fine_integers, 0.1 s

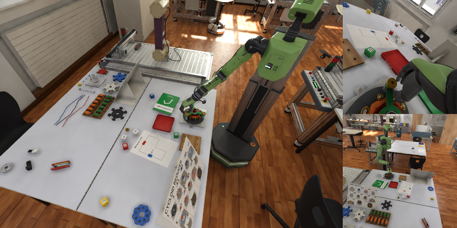R 484 -369 809, 0 0 -100, 76 -65 0, 26, tips 15 25 125, 23 66 125, 6 66 124, -10 40 66. Base. Camera 1274 120 1789, -52 -42 -74, -66 75 3
48358,-36950,80882,-28545,-13043,-42,2643,1486,2458,12472,2293,6585,12470,611,6616,12444,-994,4013,6569,0,0,0

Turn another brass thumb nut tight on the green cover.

52294,-35886,80868,-28070,-14030,-42,2857,1513,2441,12459,2393,6785,12570,611,6916,12544,-955,3995,6594,-6,0,-15
